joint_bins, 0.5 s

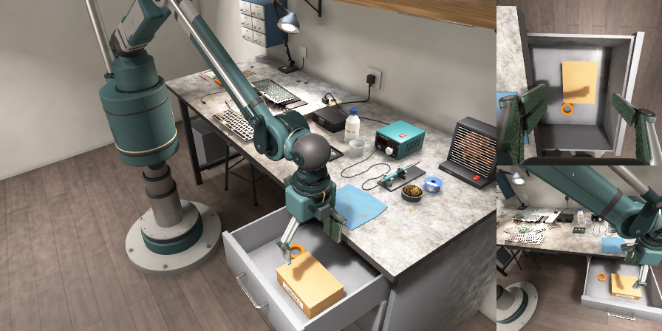R joints 84 63 124 0 90 6, 141 -1073 793, 0 0 -100, -100 0 0, 142. Torso joints 187. Camera -294 -1604 1543, 38 73 -57, 86 -51 -9

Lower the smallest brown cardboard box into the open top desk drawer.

128 127 127 128 128 128 220 128
